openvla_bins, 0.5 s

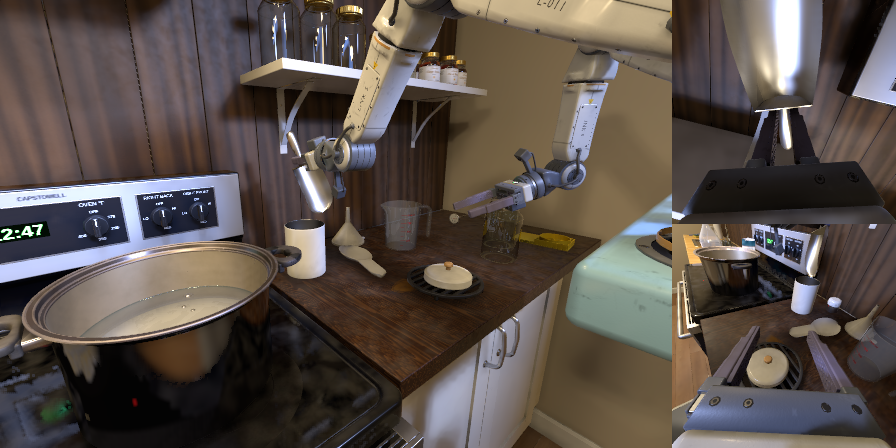R 311 -36 743, -94 34 3, -6 -27 96, 70. L -91 -166 787, -51 -14 85, -80 44 -41, 16. Camera 355, -1 -96 -27

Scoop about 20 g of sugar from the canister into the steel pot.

128 128 128 128 128 128 223 125 138 135 118 116 180 0
